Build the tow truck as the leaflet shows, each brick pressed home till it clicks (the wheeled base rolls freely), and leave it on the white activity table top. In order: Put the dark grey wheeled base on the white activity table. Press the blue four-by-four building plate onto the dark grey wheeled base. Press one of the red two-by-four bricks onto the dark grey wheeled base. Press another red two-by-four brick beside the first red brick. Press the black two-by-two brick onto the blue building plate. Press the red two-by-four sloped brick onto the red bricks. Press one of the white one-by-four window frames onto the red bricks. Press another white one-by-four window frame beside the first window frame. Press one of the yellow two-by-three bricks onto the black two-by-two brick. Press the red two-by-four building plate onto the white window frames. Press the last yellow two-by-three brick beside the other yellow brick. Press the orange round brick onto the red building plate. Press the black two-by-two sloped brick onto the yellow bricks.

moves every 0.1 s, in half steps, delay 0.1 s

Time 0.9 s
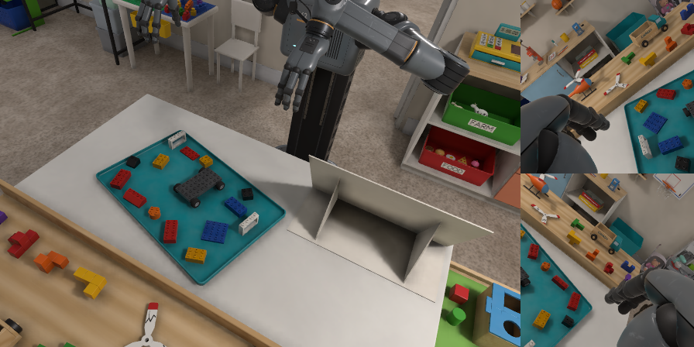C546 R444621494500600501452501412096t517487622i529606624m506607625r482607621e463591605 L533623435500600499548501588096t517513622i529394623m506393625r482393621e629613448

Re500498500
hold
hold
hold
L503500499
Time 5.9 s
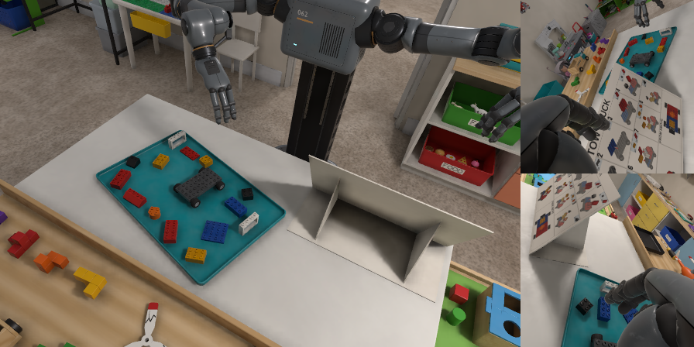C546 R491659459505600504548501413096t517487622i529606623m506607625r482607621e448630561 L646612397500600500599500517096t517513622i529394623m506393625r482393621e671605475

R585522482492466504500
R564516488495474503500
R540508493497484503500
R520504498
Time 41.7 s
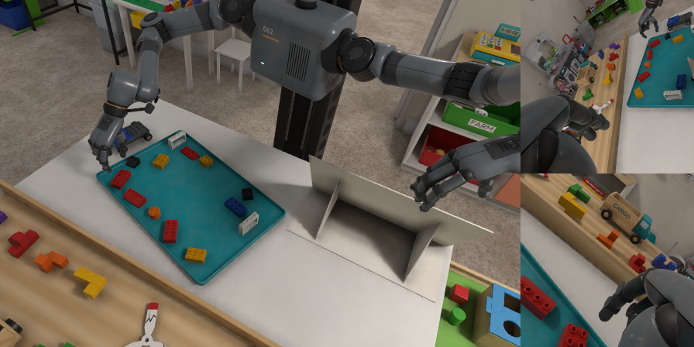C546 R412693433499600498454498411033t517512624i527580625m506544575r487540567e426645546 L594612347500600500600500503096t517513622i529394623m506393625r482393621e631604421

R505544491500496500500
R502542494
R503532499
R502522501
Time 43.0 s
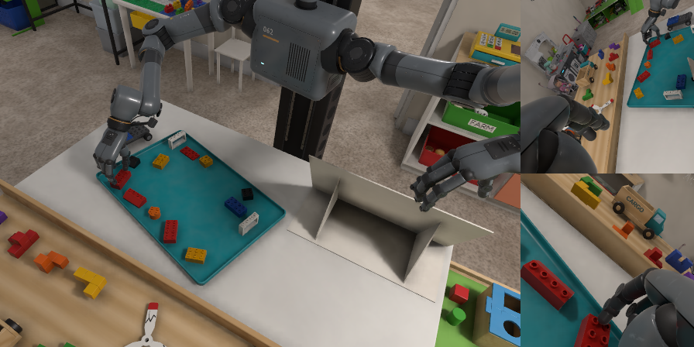C546 R413704431499600498456498410025t516517623i526575625m506544574r487540566e428650544 L594612347500600500600500503096t517513622i529394623m506393625r482393621e631605421

Rm500500497
R500500500t501506500r500501498
R500498500t501507499i500493499m500500498r500501498
Rt501508499m500500498
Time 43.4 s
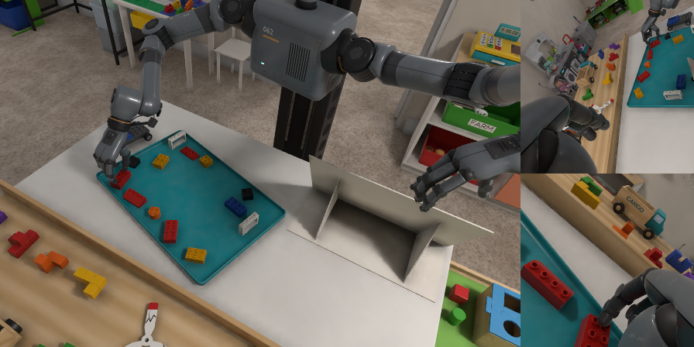C546 R413704431499600498456498410023t516519623i526573625m506544571r487541563e428650544 L594612347500600500600500503096t517513622i529394623m506393625r482393621e631605421

R500498500t501508499i499492499m500500498r500500498
R499496502m500500497r500500497
Rt501505499i500494499m500500497
R500496500m500500497r500500497
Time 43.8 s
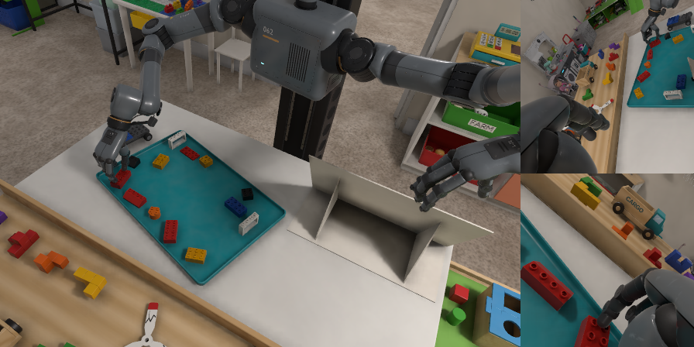C546 R413703431499600498456498410020t516521623i526572625m506544568r487541560e428650545 L594612347500600500600500503096t517513622i529394623m506393625r482393621e631605421

R501492498m500500497r500501498
R500484500r500501498
R500474500
R500464500m500501499r500501499
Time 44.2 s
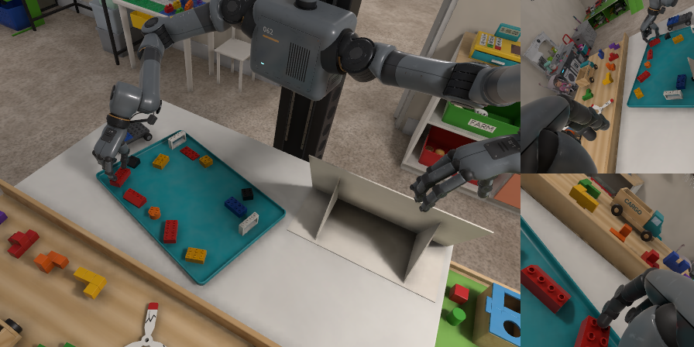C546 R413701431499600498456498410020t516521623i526572625m506544565r487542558e427649545 L594612347500600500600500503096t517513622i529394623m506393625r482393621e631605421

R500456500
R500462500
R500474500
R500488500
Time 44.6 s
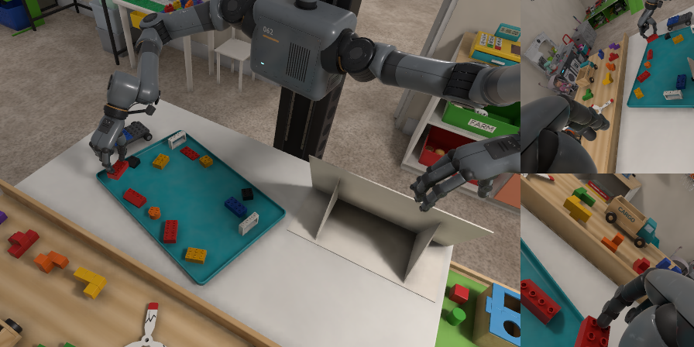C546 R413693431499600498456498410021t516521623i526572625m506545564r486543557e426645545 L594612347500600500600500503096t517513622i529394623m506393625r482393621e631605421

R500496500
hold
hold
R500496513500492500500
R500494527500484500500
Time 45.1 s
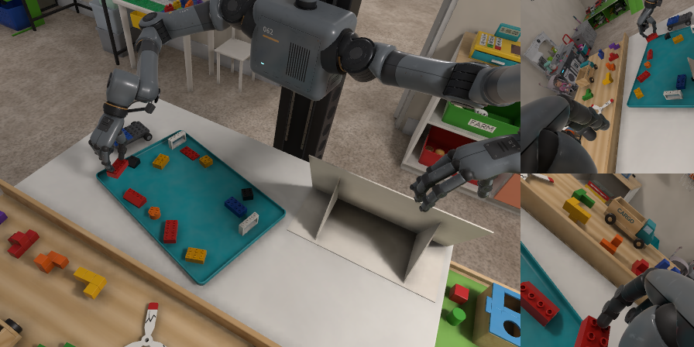C546 R413692431499600498457498410021t516521623i526572625m506545564r486543557e426645545 L594612347500600500600500503096t517513622i529394623m506393625r482393621e631605421

R499492544500476500500
R499490556501468498500
R500490563501464498500t501507499i500494498m500500499
R501490563501464498500t501509499i499492498
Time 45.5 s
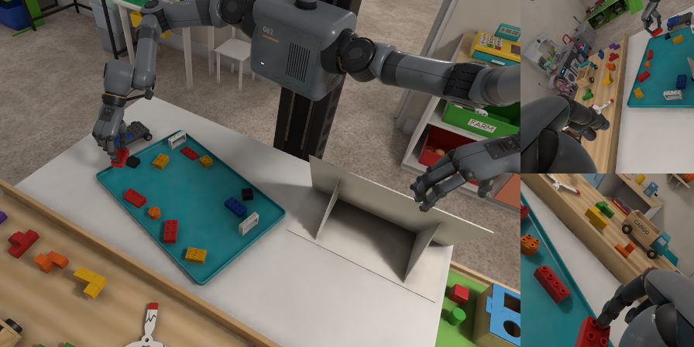C546 R413690441500600498476498403021t516521623i526572625m506545564r486543557e425639554 L594612347500600500600500503096t517513622i529394623m506393625r482393621e631605421

R501492565501462498500t501511498i499490497
R499494565501462498500t502513497i499488497
R499496565501462498500t502515497i499486497
R499496565503462499500t503516496i499484496
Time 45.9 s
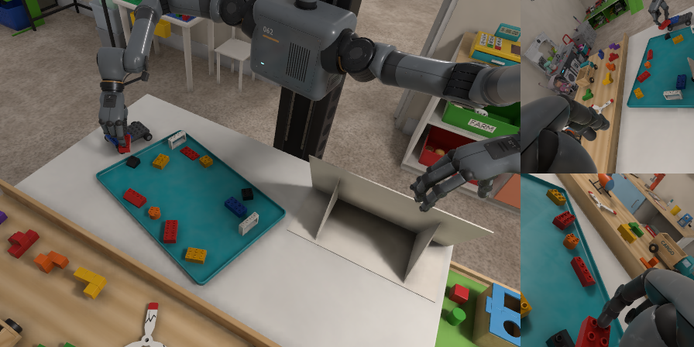C546 R413688456501600498504498400020t515521623i526571624m506545563r486543557e427627566 L594612347500600500600500503096t517513622i529394623m506393625r482393621e631605421

R499498565503462499500
R501500565503462499500
R500502567503462499500e511466518
R498504566503462499500
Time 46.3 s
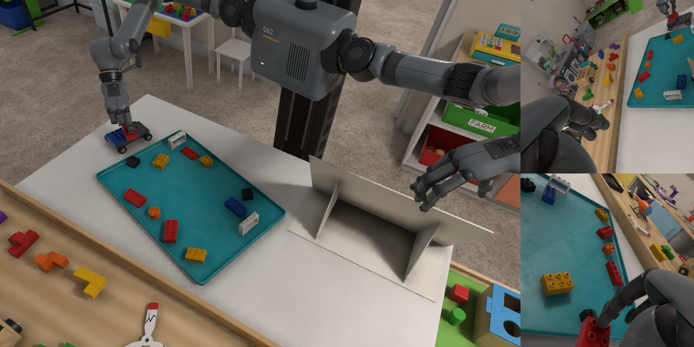C546 R413688470502600500533499405020t515522623i526571625m506545563r486543557e430619573 L594612347500600500600500503096t517513622i529394623m506393625r482393621e631605421

R500506561503464499500
R499512556503468497500
R498522539503478499500
R500530521503488499500
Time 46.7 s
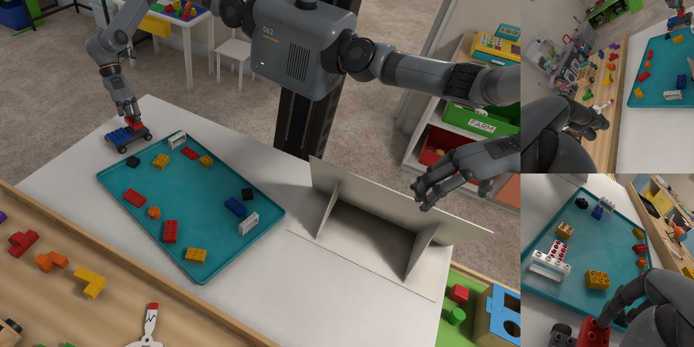C546 R413690483502600501555500416020t515522623i526571625m506545563r486543557e432614576 L594612347500600500600500503096t517513622i529394623m506393625r482393621e631605421

R501522509
hold
R500500500500500500500
hold
hold
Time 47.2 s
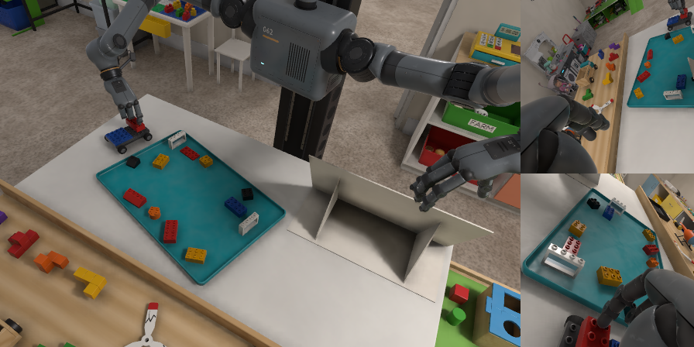C546 R413694484503600502558500418020t515522623i526571625m506545563r486543557e432616576 L594612347500600500600500503096t517513622i529394623m506393625r482393621e631605421

R505502506501502498500
R512504510503504497500
R514504510
R510506509501502498500
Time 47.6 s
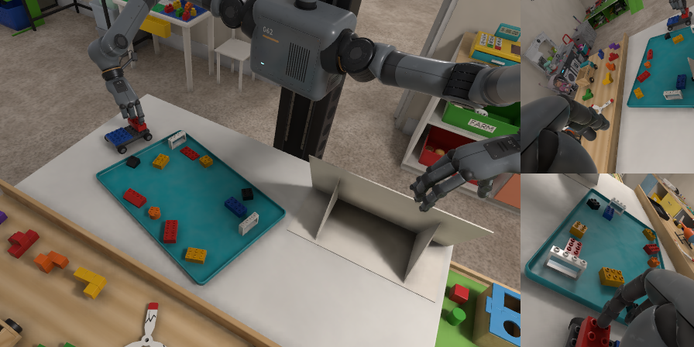C546 R415694486504600503556500417020t515522623i526571625m506545563r486543557e432615576 L594612347500600500600500503096t517513622i529394623m506393625r482393621e631605421

R505506506
R502506501
R500504500
R500504500
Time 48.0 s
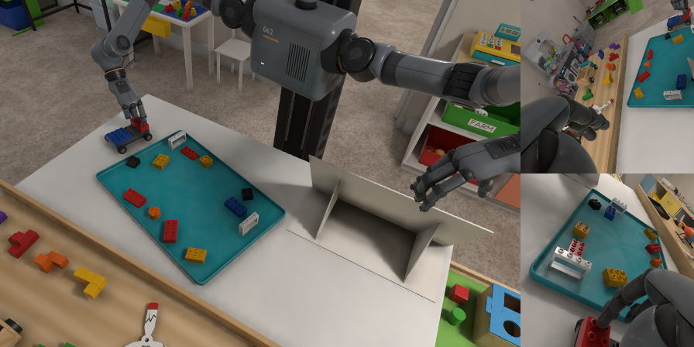C546 R416696487505600503556500417020t515522623i526571625m506545563r486543557e433614577 L594612347500600500600500503096t517513622i529394623m506393625r482393621e631605421

R499502502
R497502501
R497502501
hold
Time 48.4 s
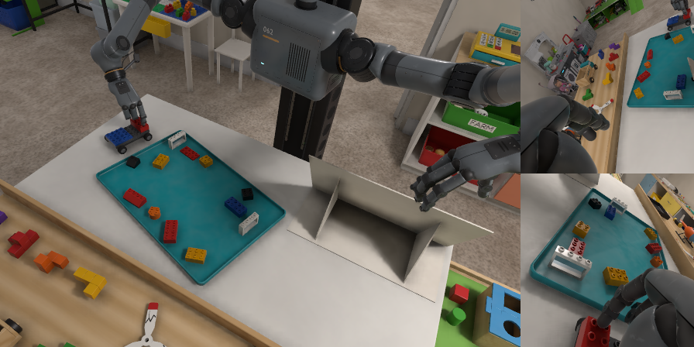C546 R415696487505600503556500417020t515522623i526571625m506545563r486543557e433614577 L594612347500600500600500503096t517513622i529394623m506393625r482393621e631605421

R500502500
R500504500
hold
hold
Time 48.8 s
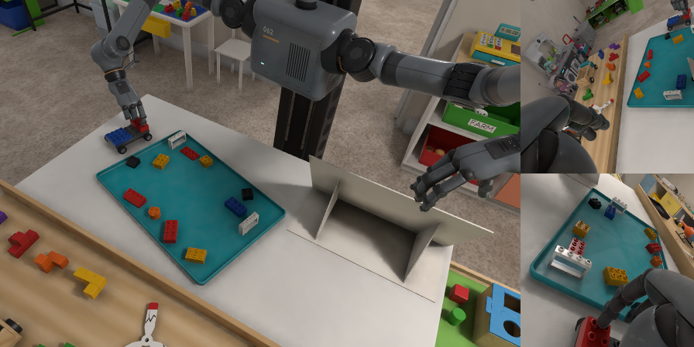C546 R415696487505600503556500417020t515522623i526571625m506545563r486543557e433614577 L594612347500600500600500503096t517513622i529394623m506393625r482393621e631605421

hold
R500498500
R500492500
hold
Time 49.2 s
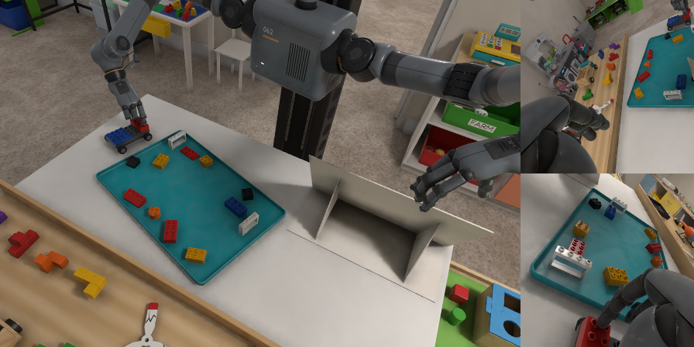C546 R415696487505600503556500417020t515522623i526571625m506545563r486543557e433614577 L594612347500600500600500503096t517513622i529394623m506393625r482393621e631605421

R500496500
hold
R500498500
hold
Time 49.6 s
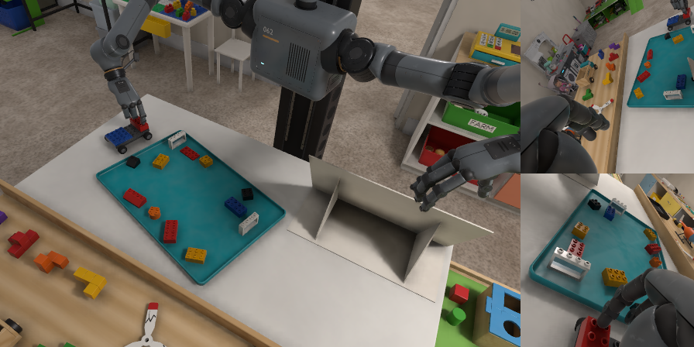C546 R415695487505600503556500417020t515522623i526571625m506545563r486543557e433614577 L594612347500600500600500503096t517513622i529394623m506393625r482393621e631605421

R500500492502500501500
R500502487503500499500
R499502489
R499504496
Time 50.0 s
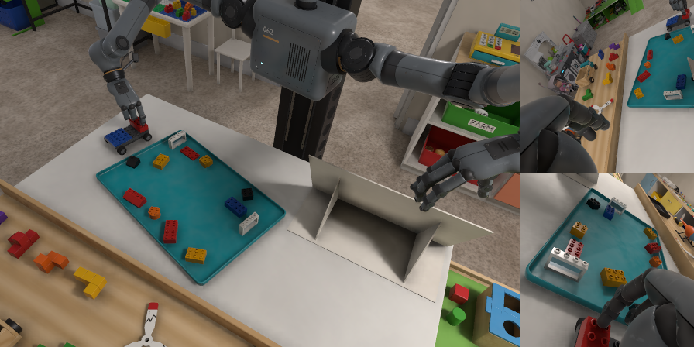C546 R415695485505600504556500417020t515522623i526571625m506545563r486543557e432616576 L594612347500600500600500503096t517513622i529394623m506393625r482393621e631605421

R500504500
hold
R499502502
hold
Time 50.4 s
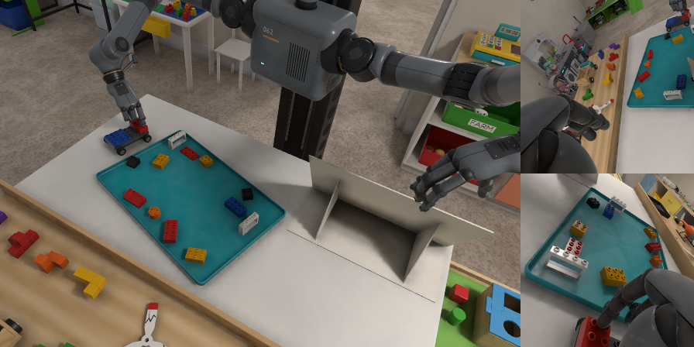C546 R415696485505600504556500417020t515522623i526571625m506545563r486543557e432617576 L594612347500600500600500503096t517513622i529394623m506393625r482393621e631605421

R499502502
Rt503513498i499487497r500500499
R500504500t503511498i499489497
Rt503513498i499487497
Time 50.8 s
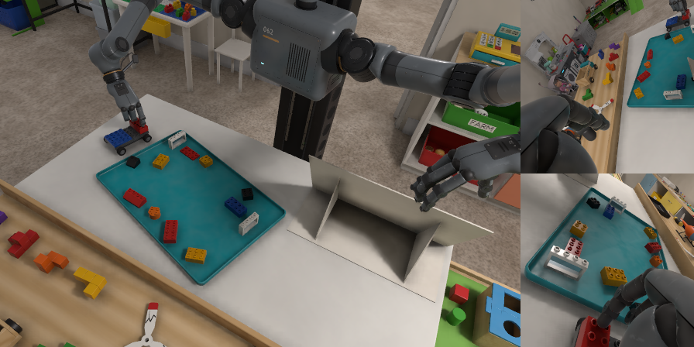C546 R415696485505600504556500417020t515522623i526572625m506545563r486543557e432617576 L594612347500600500600500503096t517513622i529394623m506393625r482393621e631605421

Rt503515497i499485496
Rt503516497i499484496
hold
hold
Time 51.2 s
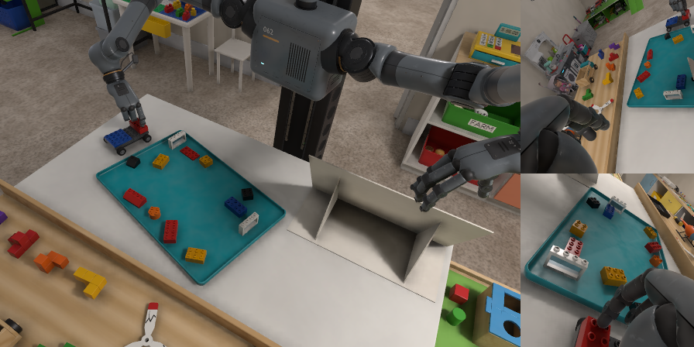C546 R415696485505600504556500417020t515522623i526571625m506545563r486543556e432617576 L594612347500600500600500503096t517513622i529394623m506393625r482393621e631605421

R500498500
R500492500
Rt503513497i499487496
R500494500t503507499i500493499
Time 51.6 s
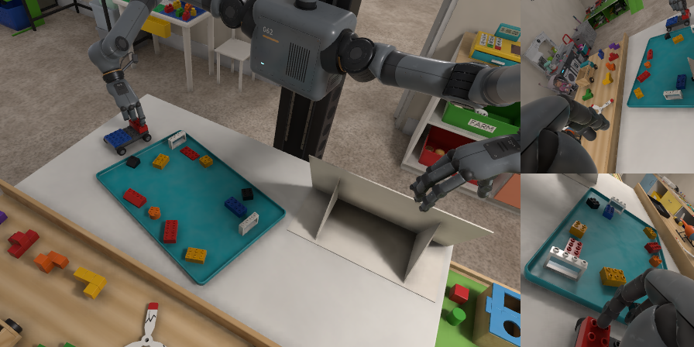C546 R415695485505600504556500417020t514522623i526571625m506545563r486543556e432616576 L594612347500600500600500503096t517513622i529394623m506393625r482393621e631605421

Rt503505499i500495499
hold
hold
hold
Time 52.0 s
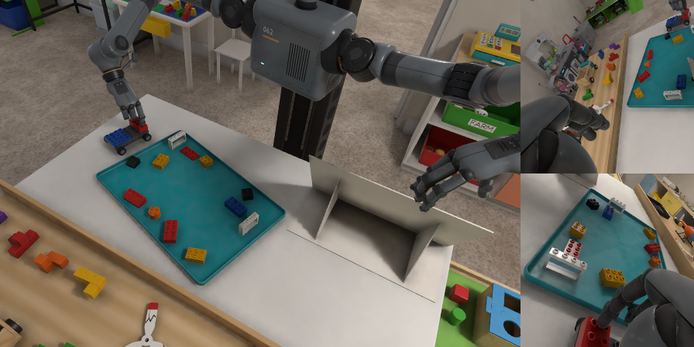C546 R415695485505600504556500417020t515522623i526572625m506545563r486543556e432616576 L594612347500600500600500503096t517513622i529394623m506393625r482393621e631605421

hold
R500502492
R501504484502500501500
R502504488
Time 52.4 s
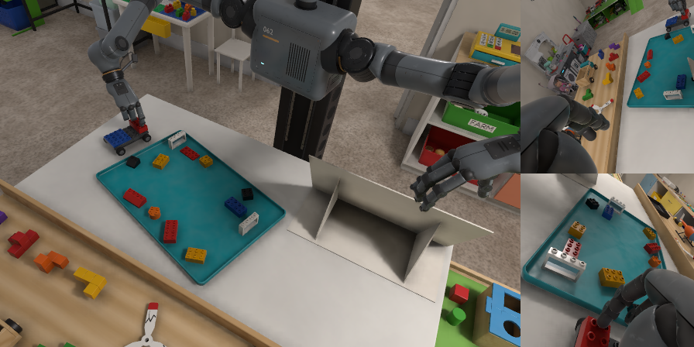C546 R415695484505600504556500417020t516521623i526571625m506545563r486543556e432617576 L594612347500600500600500503096t517513622i529394623m506393625r482393621e631605421

R501504496
hold
R499504502
hold
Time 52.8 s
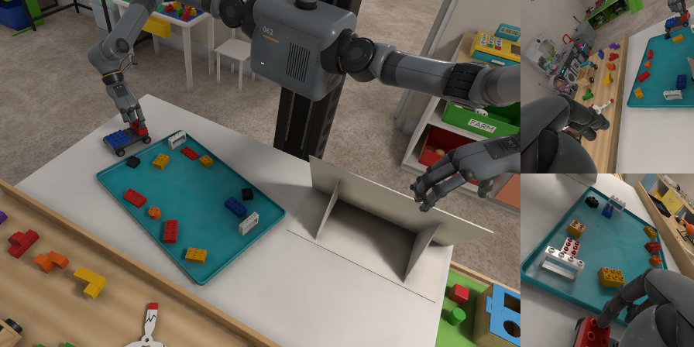C546 R415696483505600505556501417020t516521623i526571625m506545563r486543556e431619575 L594612347500600500600500503096t517513622i529394623m506393625r482393621e631605421

R497502501
hold
R499504502t501507499i499493498
Rt501509499i499491498
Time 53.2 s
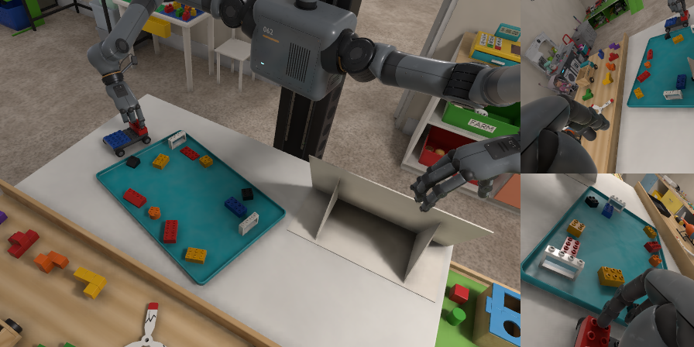C546 R415696483505600505556501417020t516522623i526572625m506545563r486543556e431619575 L594612347500600500600500503096t517513622i529394623m506393625r482393621e631605421

R499506502t501511498i499489497
Rt502513498i499487497
Rt502515497i499485496
Rt502516496i499484496
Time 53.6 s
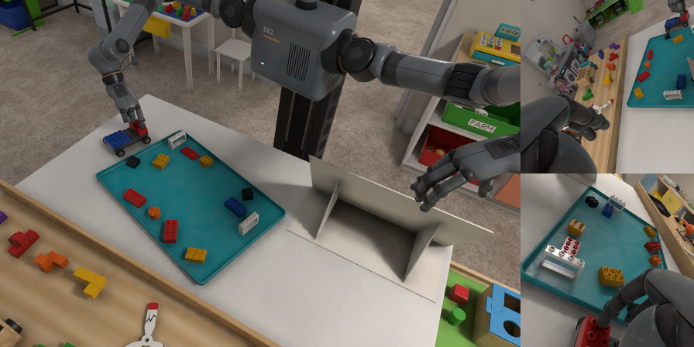C546 R415696483505600505556501417020t516522623i526572625m506545563r486543556e431619575 L595612347500600500600500503096t517513622i529394623m506393625r482393621e631605421

hold
R500506500500500500500
hold
hold
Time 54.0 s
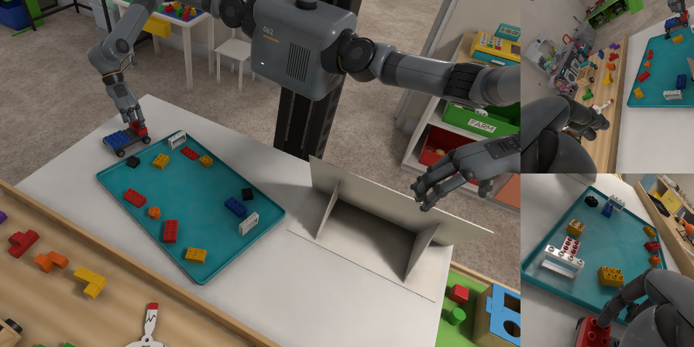C546 R415696483505600504556501417020t515522623i526572625m506545563r486543556e431619575 L595612347500600500600500503096t517513622i529394623m506393625r482393621e631605421

R499510502
R499514502
R499518502503500497500
R499524502506500494500
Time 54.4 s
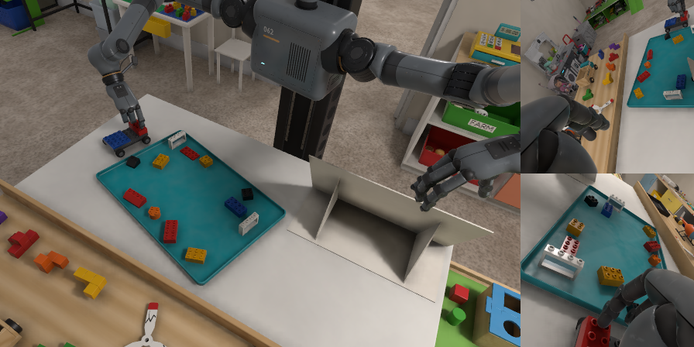C546 R415696483505600504556501417020t515522623i526572625m506545563r486543556e431619575 L595612347500600500600500503096t517513622i529394623m506393625r482393621e631605421

R499528502509500492500
R499530502509500492500
R499530502507498498500
R501532504508498502500
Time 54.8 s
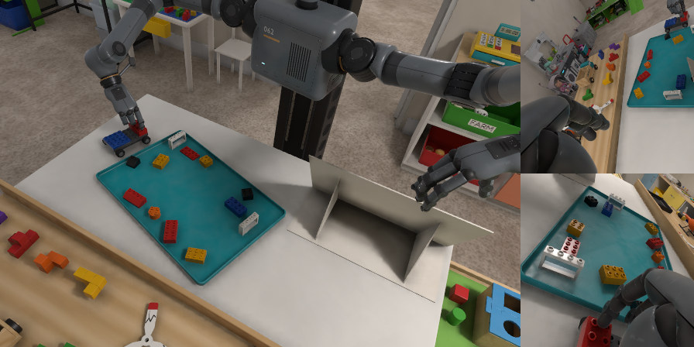C546 R415697482509599509555502417020t515521623i526571624m506545563r486543556e430623573 L595612347500600500600500503096t517513622i529394623m506393625r482393621e631605421

R503534505509500505500
R500532506511500505500
R497532510506500500500
R495532511497498495500
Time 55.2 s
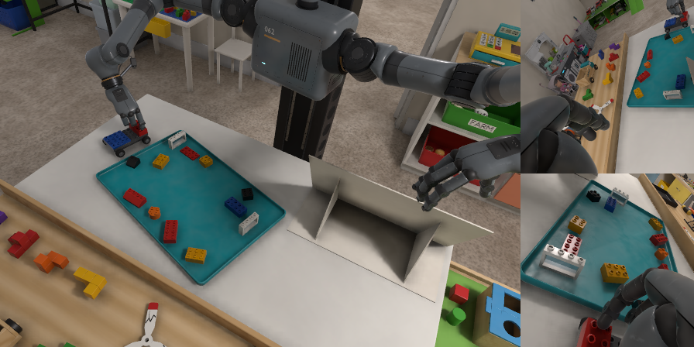C546 R415697482506599512555507417022t514519623i526569623m506545563r486543556e429623572 L595612347500600500600500503096t517513622i529394623m506393625r482393621e631605421

R495534511493498489500
R497532510493500489500
R500532506499500496500
R501532504506500502500
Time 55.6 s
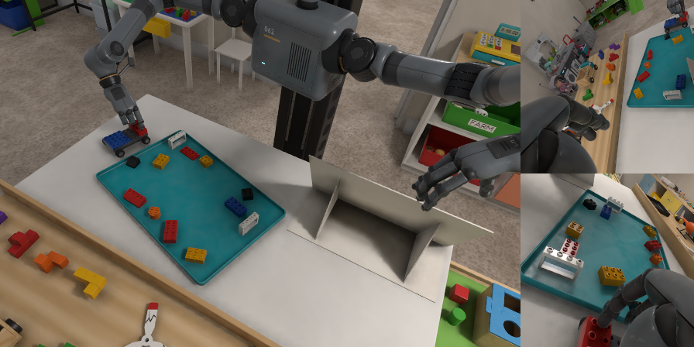C546 R415697482511599506555500417020t515522622i526572625m506545563r486543556e430624573 L595612347500600500600500503096t517513622i529394623m506393625r482393621e631605421

hold
R500532506
hold
hold
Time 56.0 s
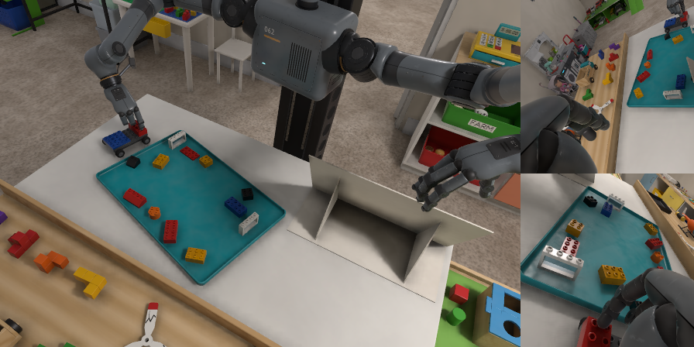C546 R415697482509599508555502417021t514521623i526571624m506545563r486543556e430624573 L595612347500600500600500503096t517513622i529394623m506393625r482393621e631605421

hold
R502524507500498500500
R504516508499498504500
R504508508496500505500
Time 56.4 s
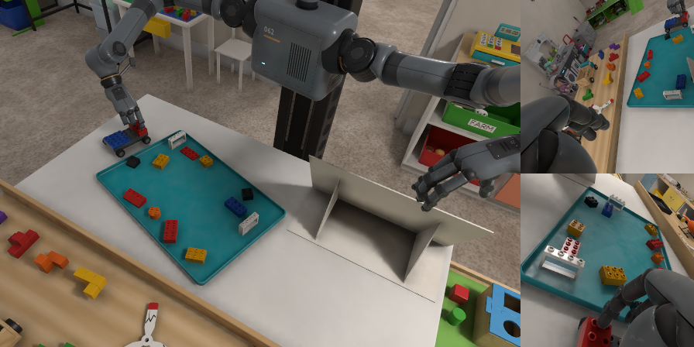C546 R415697482508599507556501417021t515521623i526571624m506545563r486543556e430623573 L595612347500600500600500503096t517513622i529394623m506393625r482393621e631605421

R505502506494500505500
R505500504t503510499i499491498m500500503r500499503
Rt502498501i500502500m500498507r500497506
Rt502490501i501510501m500500508r500499507
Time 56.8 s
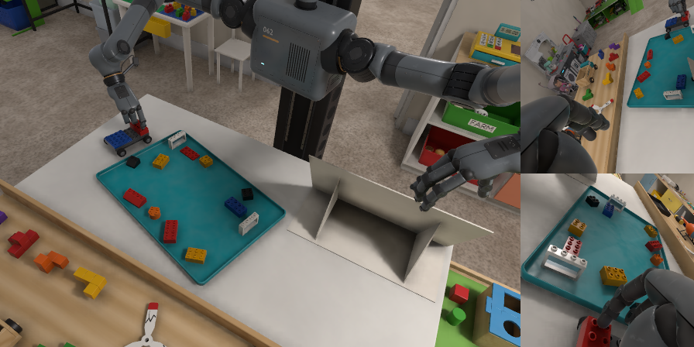C546 R416697483506600505555501417020t514521623i526571624m506545564r487542557e431619575 L594612347500600500600500503096t517513622i529394623m506393625r482393621e630605421

Rt502488501i501512501m500500506r500499508
Rt502487500i501512500m500500506
Rt501491500i500504500m500500504
R500500500499500502500t500498500
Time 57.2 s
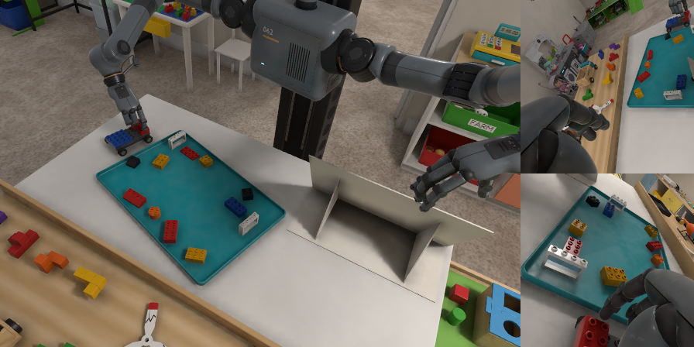C546 R416697483506600505556501417037t517510624i527583625m506544573r487541566e431619575 L594612347500600500600500503096t517513622i529394623m506393625r482393621e630605421

Rt500501500i500499500
R500500500t500503500i500499500
Rt500502500
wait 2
R501482498
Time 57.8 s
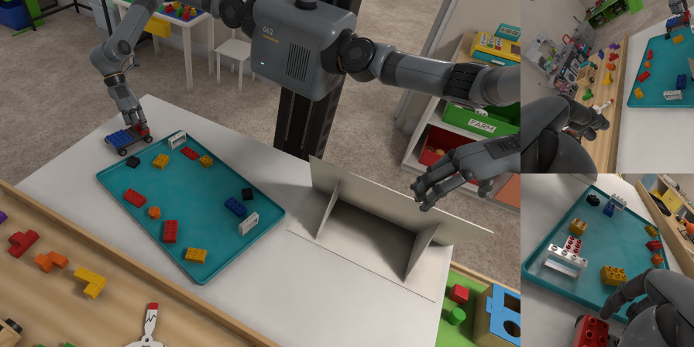C546 R416697483505600505556501417037t517510624i527583625m506544575r487541567e431619575 L594612347500600500600500503096t517513622i529394623m506393625r482393621e631605421

R504466493500502500500t500501500i500498500
R514468467500508500500i500497500
R528478437498514499500t500508499i499491499m500500498r500500498e488518479
R537490415498518499500t500499500i500499500m500499500r500499500e481532467
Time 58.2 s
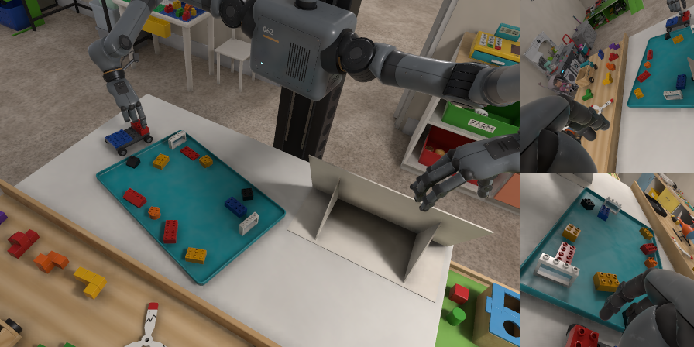C546 R417692480505600504553501415036t517510624i527581625m506544575r487541567e431618575 L594612347500600500600500503096t517513622i529394623m506393625r482393621e630605421

R538498405497520501500t500507499i500494499m500500499r500500499
R541502402497522501500t499498500i500504500m500500501r500500501
R543502402497522501500
R543502402497522501500
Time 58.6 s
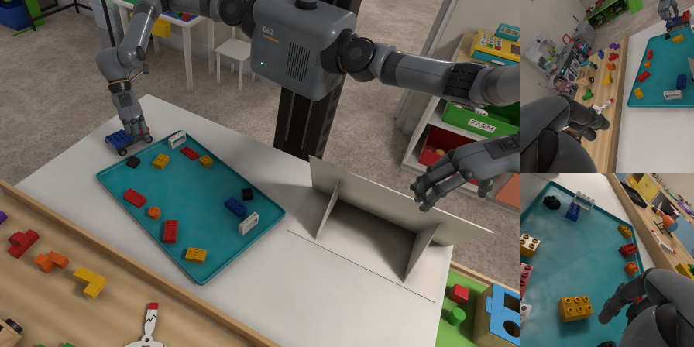C546 R425691460505600503540501408028t517515623i526576624m506544574r487540566e427627566 L594612347500600500600500503096t517513622i529394623m506393625r482393621e631605421

R543502402497522503500t500498500
R543504402497522503500
R541504402497522501500
R540504404497522501500
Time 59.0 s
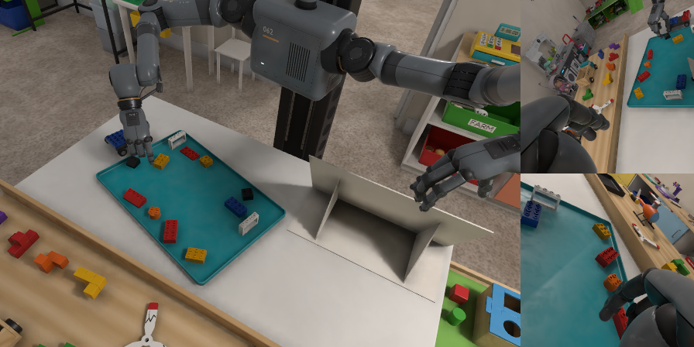C546 R435691438504600502525500403033t516512623i527580625m506544575r487540566e424638550 L594612347500600500600500503096t517513622i529394623m506393625r482393621e631605421

R541504402497522503500
R541504402497522503500
R543504402497522503500
R542504404497522503500
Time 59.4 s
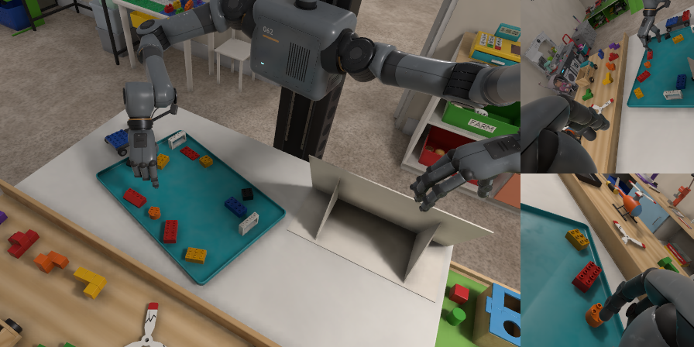C546 R443692416503600500509500400033t517512623i527580625m506544575r487540566e427646530 L594612347500600500600500503096t517513622i529394623m506393625r482393621e631605421

R540504404497520501500
R538504409497520501500
R536504417499520504500
R526504437499514504500
